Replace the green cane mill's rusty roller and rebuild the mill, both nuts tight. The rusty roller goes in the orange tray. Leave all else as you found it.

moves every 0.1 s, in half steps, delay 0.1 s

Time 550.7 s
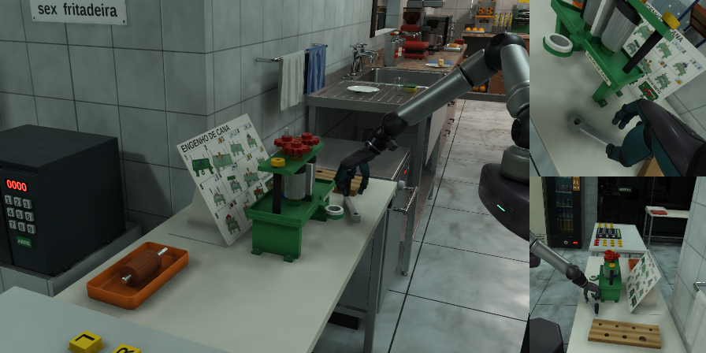C520 R569645612500600499400500499034t515522624i524571625m506571625r490540566l479539560e660537592

R501532513501502498500
hold
hold
hold
hold
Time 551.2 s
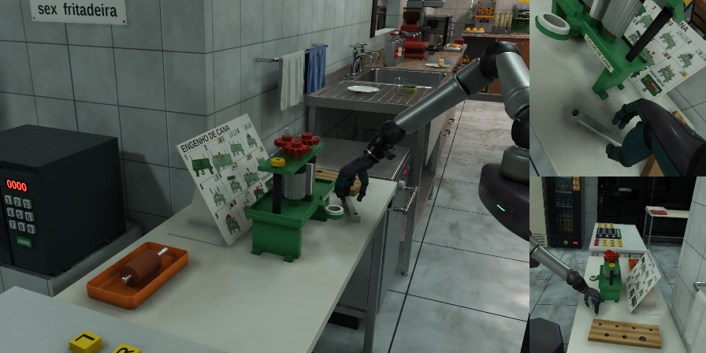C520 R569649614500600500400500500034t515522624i524571625m506571625r490540566l479539560e659540594

hold
R501498498
R501502498t500506500i500496500m501496500
R499512497502498501500
R497522498i500496500m500496500
R497528498502496501500t500505500i500496500m500496500
R497524498t500504500i500496500m500496500
R499516497t500504500i500496500m500496500
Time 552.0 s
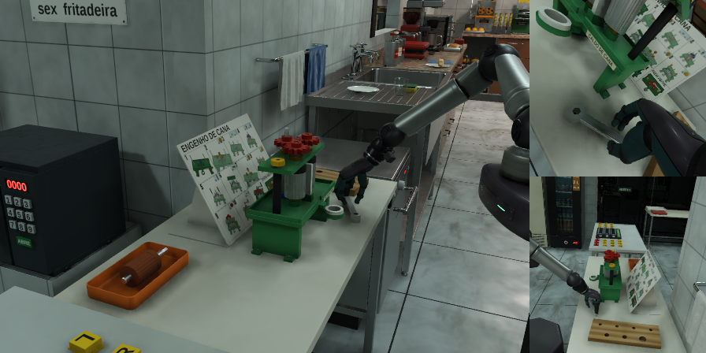C520 R569652614500600500400500499021t515529625i524566625m506566625r490540566l479539560e659543595

Rt500505500i500496500m500496500
Rt500502500i500495500m500496500
Rt500499500i500495500m500501500
Rt500507498i499498499m500498499
Rt502519494i498494498m499493497r500500497l500501498
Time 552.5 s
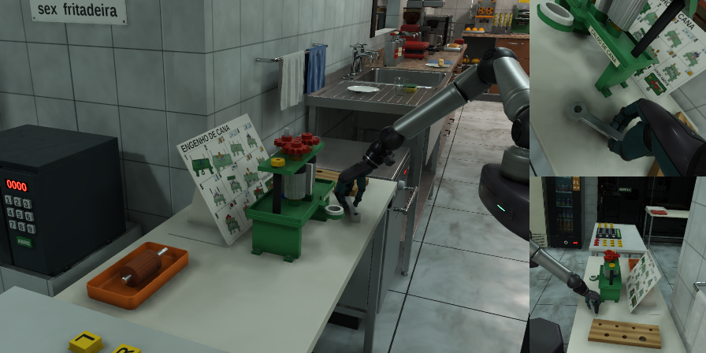C520 R568654614500600500400500498016t515531625i524561626m506562625r490540566l479539560e659544595

Rt503529489i498490496m499488495l501500497
Rt503528488i498487495m499487494l501501497
R499496497i498486495r500500497l501501497
R499484497
R499464497m500487494r499500497l500500498
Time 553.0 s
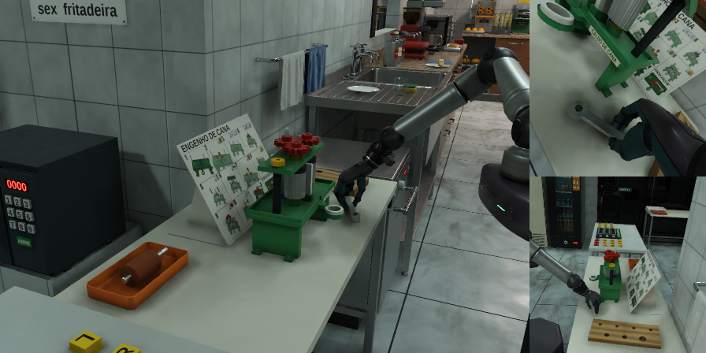C520 R569654614500600500400500498012t515534624i524561625m506562625r491540562l479540556e659544595

R498440499r499500497l500500498
R497416498500504500500
R490394494499508502500r500501497l500501498
R483374489499512502500
R474362485500516500500
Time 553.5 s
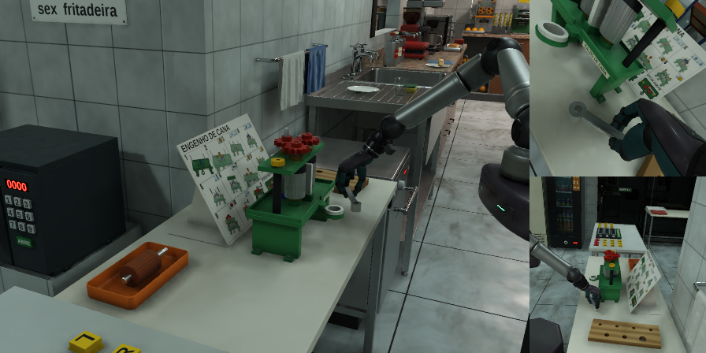C520 R568643613500600500400500500012t515534624i524561625m507562625r490540558l479540553e659536592

R466354483500518500500m498486494r500501499l500501498
R464354482500518500500
R464354482500518500500
R466352483500520500500t504526489r500501499
R464352482500522500500
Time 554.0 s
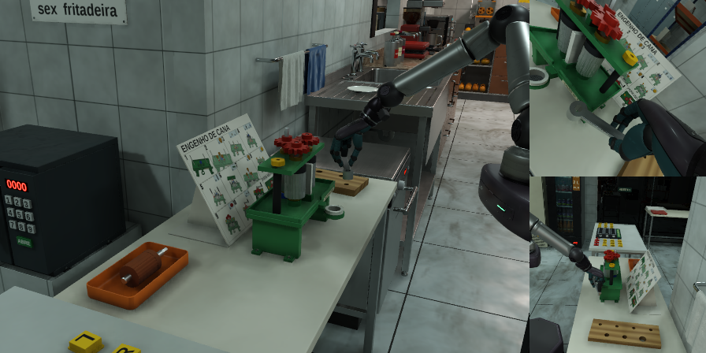C520 R562616611500600500401500511012t515534624i524561625m506562625r490542557l478542551e656515580

R459354478500522500500
R452358474500522500500e469424416
R438368467500522500500
R423380457500522500500
R405400448500522500500
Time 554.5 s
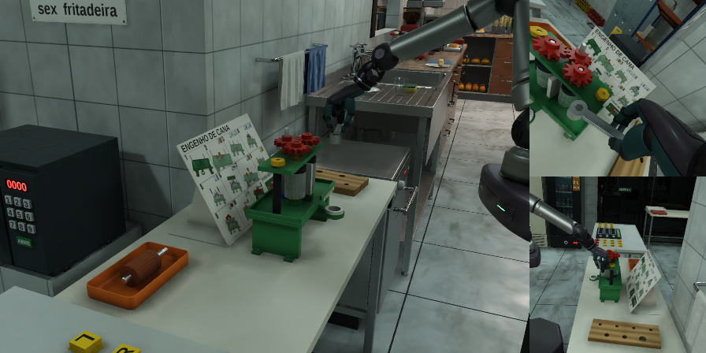C520 R552587607500600500404500527012t515534624i524561625m506561625r490542556l478542550e648496561

R390420441500520500500
R386446441500518500500
R390468446500514500500
R408488455500512500500
R431498467
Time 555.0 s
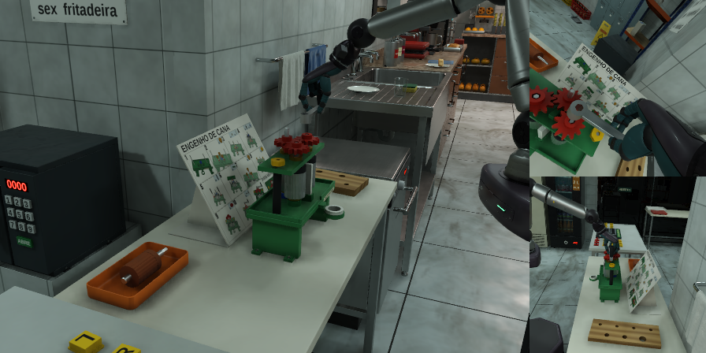C520 R534575597500600500407500537012t515534624i524561625m506561625r490542556l478542550e635492553

R456502479
hold
hold
R499498497t502526489
hold
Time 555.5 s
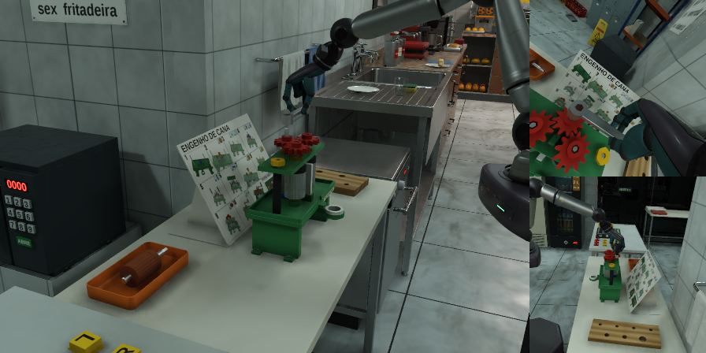C520 R524575593500600500409500540012t515534624i524561625m506561625r490542556l478542550e627493552

hold
hold
R502502497505500503500
R502506497507500504500
R502510497507500504500
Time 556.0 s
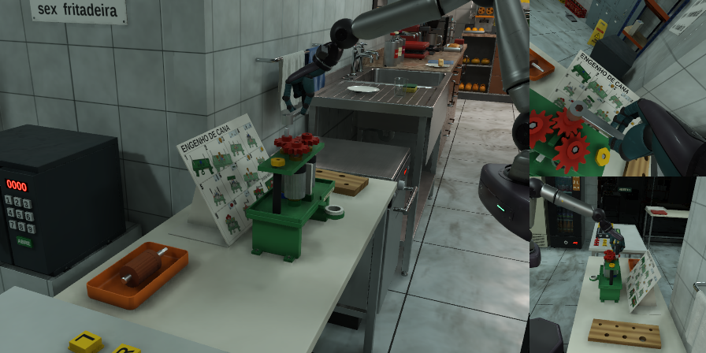C520 R524576593499600501409499540012t515534624i524561625m506562625r490542556l478542550e627493551

R502512497
R501514498
R501514498
R503512499
hold
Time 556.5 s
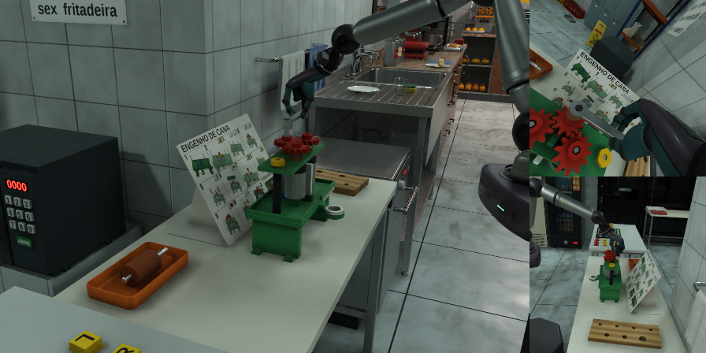C520 R524578593498600503409497540012t515534624i524561625m506562625r490542556l478542550e626493551

hold
hold
hold
R501502498
R501506498
R501512498
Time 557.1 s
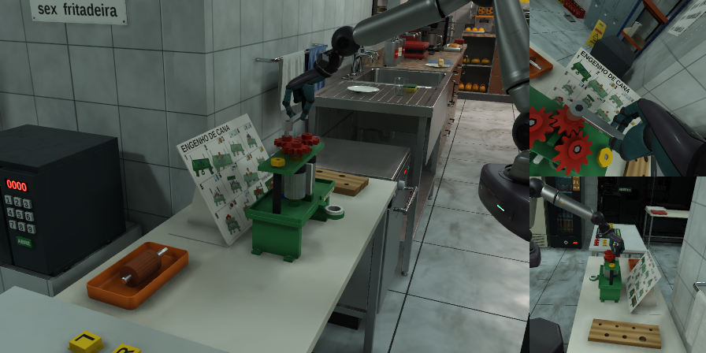C520 R524579593498600503409497540012t515534624i524561625m506562625r490542556l478542550e626493551

R503516499
R504516498
R504514498503500499500
R502510497
hold
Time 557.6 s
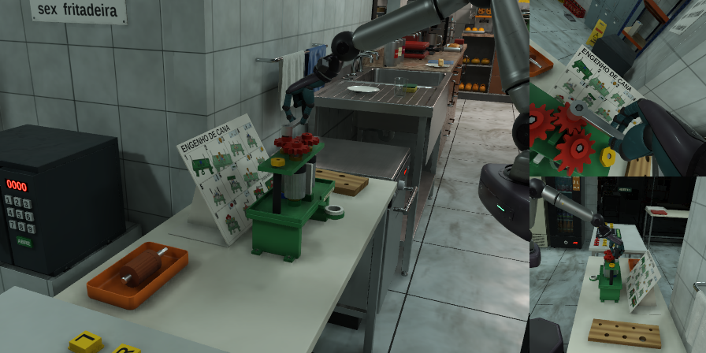C520 R524583593498600504409497540012t515534624i524561625m506562625r490542556l478542550e625494551

R501500498500500500500
Ri497485494
hold
hold
R503498499t501513496i499493498m500493497
Rt501500500i501500500m500499500
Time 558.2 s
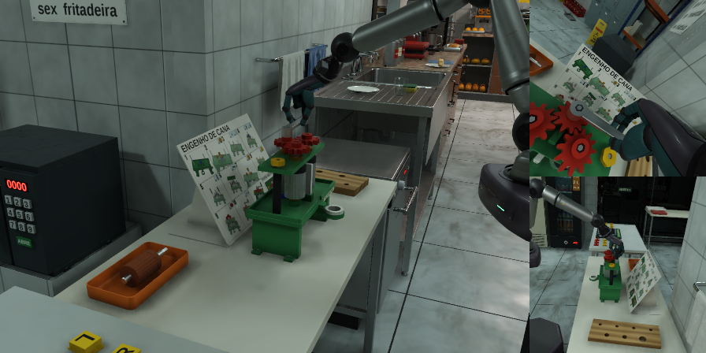C520 R524583593499600503409497540012t515534624i524561625m506562625r490542556l478542550e625494552

Rt500498500i500502500m500502500
Rt500497500i500504500m500504500
Rt500490500i500511500m500511500r500499502l500499501
Rt500482500i500518500m500518500r500497503l501498505
Rt500485500i500513500m500513500r500498506l500499504
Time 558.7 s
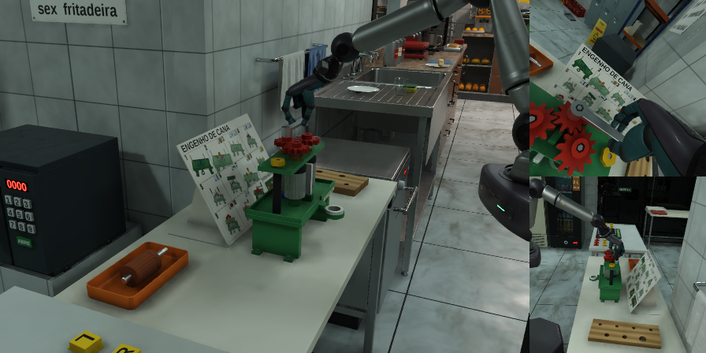C520 R524583593499600503409497540028t515526625i524569625m506570625r490542557l478541551e625494552

Rr500499504l501498504
Rr500500503l500499504
Rr500500502l501499504
Rr500500502l500500503
Rr500500502
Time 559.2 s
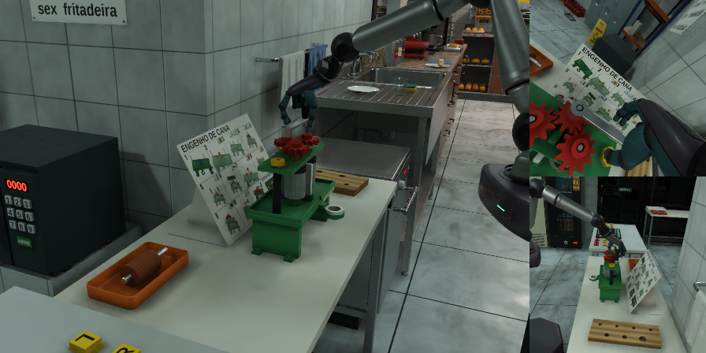C520 R524583593499600503409497540050t515514624i524579625m506580625r490540563l479539559e625494552

Rr500500502l500500501
Rr500500502
R501490498
R501480498
R501464498
R503448499e518492495
R508438498
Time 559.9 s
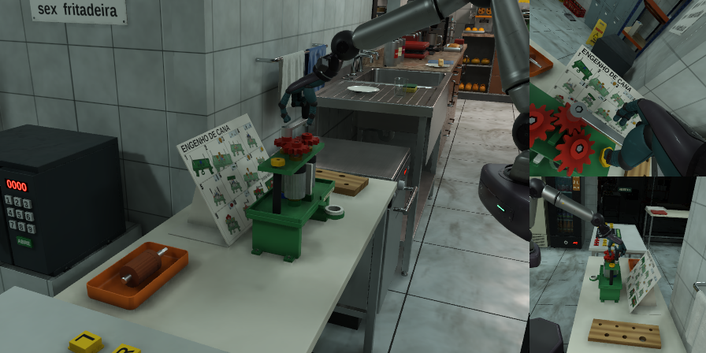C520 R524580593499600503409497540051t515514624i524579625m506580625r490540566l479539559e626493551

R516436494
R536440485498500499500
R559442474497500498500
R578446467494502498500
R587448461
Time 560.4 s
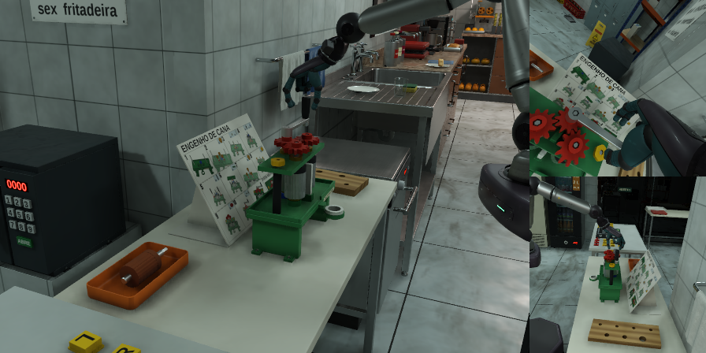C520 R529569590499600503409498541051t515514624i524579625m506580625r490540566l479539559e634488545

R578456464496500500500
R561466472497500498500
R540478483
R523488491
hold
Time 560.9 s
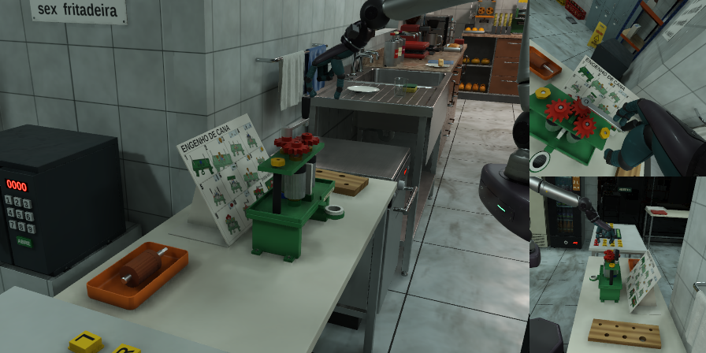C520 R541562585499600500409499541051t515514624i524579625m506580625r490540566l479539559e642484537

hold
hold
hold
hold
hold
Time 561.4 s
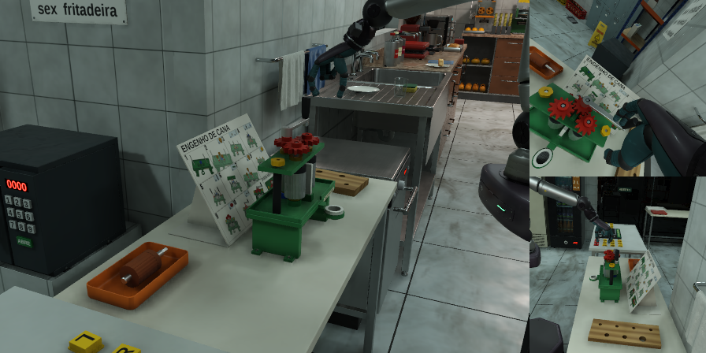C520 R542561584500600500409500541051t515514624i524579625m506580625r490540566l479539559e643484536

hold
hold
hold
hold
hold
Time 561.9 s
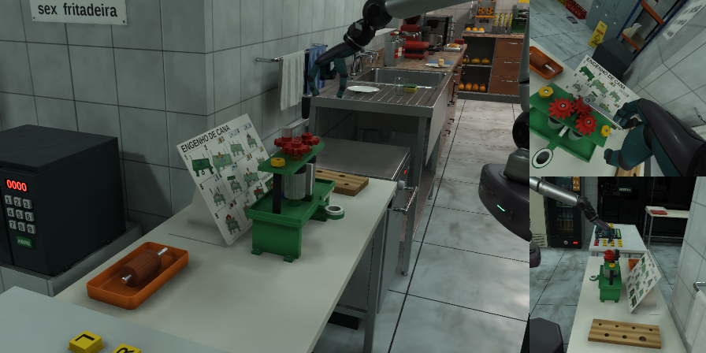C520 R542561585500600500409500541051t515514624i524579625m506580625r490540566l479539559e643484536

done
